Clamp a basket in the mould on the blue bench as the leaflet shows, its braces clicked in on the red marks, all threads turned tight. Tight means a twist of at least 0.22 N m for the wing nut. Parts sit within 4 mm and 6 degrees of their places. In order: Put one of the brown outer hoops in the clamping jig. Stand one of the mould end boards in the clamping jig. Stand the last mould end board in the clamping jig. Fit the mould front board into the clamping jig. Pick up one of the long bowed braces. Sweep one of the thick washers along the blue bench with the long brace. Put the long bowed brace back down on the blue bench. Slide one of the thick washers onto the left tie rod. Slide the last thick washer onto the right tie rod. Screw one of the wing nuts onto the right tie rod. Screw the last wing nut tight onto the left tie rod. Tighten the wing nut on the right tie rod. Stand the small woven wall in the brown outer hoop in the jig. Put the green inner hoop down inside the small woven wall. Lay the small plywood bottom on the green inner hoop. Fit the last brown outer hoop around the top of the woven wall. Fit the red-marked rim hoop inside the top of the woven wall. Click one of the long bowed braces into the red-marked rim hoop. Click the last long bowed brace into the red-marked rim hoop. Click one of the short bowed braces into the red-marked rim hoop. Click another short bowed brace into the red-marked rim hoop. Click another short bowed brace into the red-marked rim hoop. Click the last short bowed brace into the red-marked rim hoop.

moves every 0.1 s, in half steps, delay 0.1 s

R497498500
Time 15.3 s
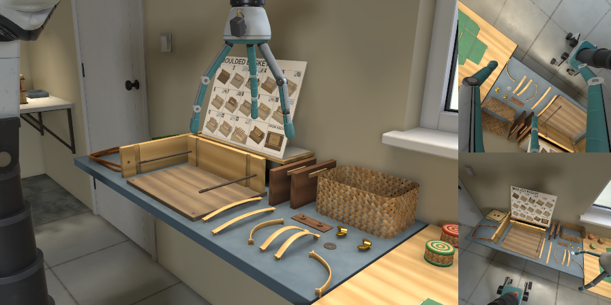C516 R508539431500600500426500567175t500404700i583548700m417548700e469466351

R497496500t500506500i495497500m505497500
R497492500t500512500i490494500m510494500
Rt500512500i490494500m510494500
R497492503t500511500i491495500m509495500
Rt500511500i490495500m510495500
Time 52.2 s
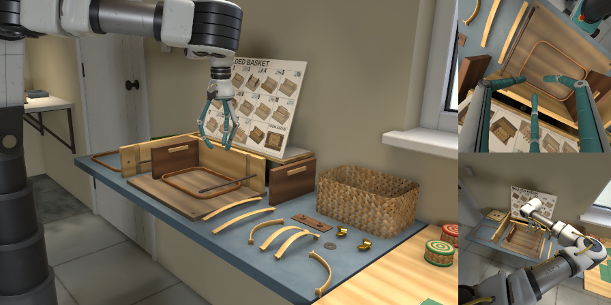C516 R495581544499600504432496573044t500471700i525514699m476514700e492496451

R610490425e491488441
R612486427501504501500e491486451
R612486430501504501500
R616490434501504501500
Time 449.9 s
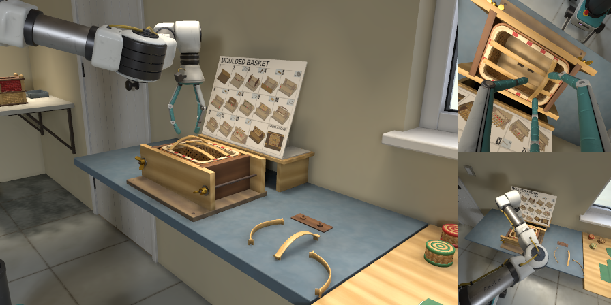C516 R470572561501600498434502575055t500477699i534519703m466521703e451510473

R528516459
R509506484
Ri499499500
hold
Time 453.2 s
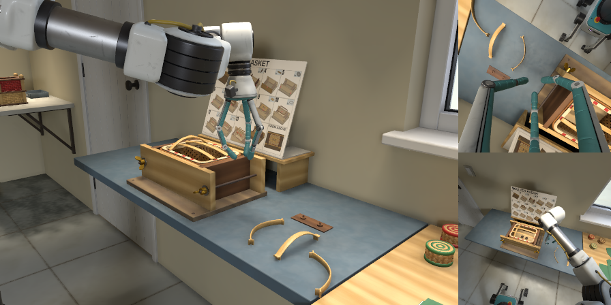C516 R510576500505600493433509574033t500477699i520511700m480512700e483509417

R570566401
R573566401
R571568403
R571566403500502497500
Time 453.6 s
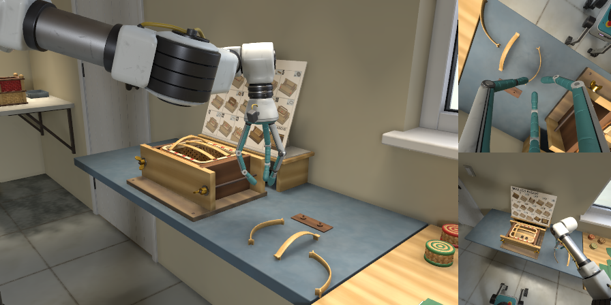C516 R521586485505600493433508574033t500477699i520511700m480512700e482511405

R570566404
R571566403
R567564407
R548542434e495500483
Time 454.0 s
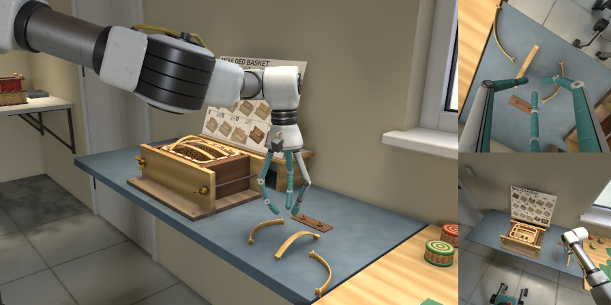C516 R535600467505600493434509574033t500477699i520511700m480512700e480512397

R522520465
hold
R497496500
hold
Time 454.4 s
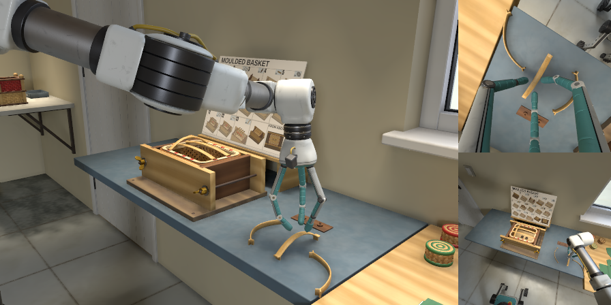C516 R540604460506600494434509574033t500477699i520511700m480512700e479512394

hold
hold
R493518501
R490536501
R489536499
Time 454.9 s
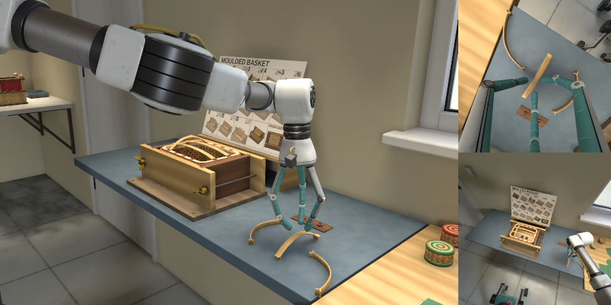C516 R540605460506600494434509574033t500477699i520511700m480512700e479512394

R493518501
hold
hold
hold
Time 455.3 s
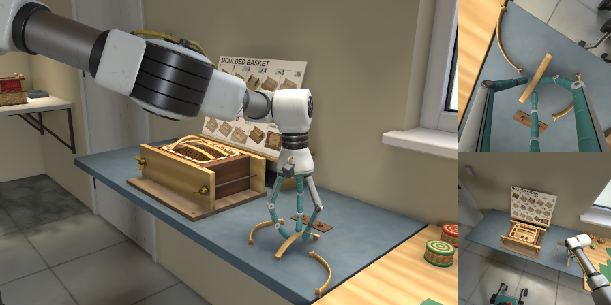C516 R539609460506600493434509574033t500477699i520511700m480512700e479514395

hold
Rt500503500i497498500m503498500
Rt500505500i495497500m505497500
Rt500505500i495497500m505497500
Rt500505500i495497500m505497500
Rt500505500i495497500m505497500
